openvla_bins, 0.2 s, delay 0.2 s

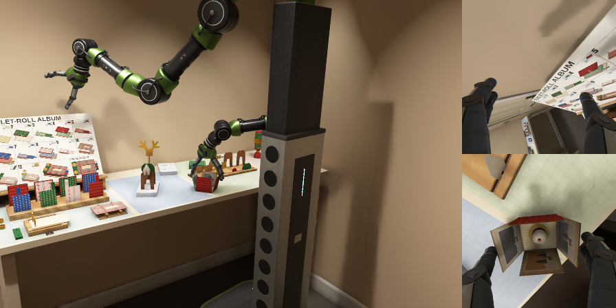R -115 101 1747, -3 96 27, 97 9 -22, 126, tips 0 -76 145, 12 74 146, -12 74 146. L -733 -268 1574, -82 42 39, 48 87 7, 126, tips 0 75 145, 12 -74 147, -12 -74 147. Base. Camera 641, 4 -96 -27

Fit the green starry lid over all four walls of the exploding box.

128 128 128 128 128 128 204 128 132 128 128 124 128 128 125 128 128 128 128 128 128 128 255 128 128 128 128 128 128 128 128 128 128 128 128
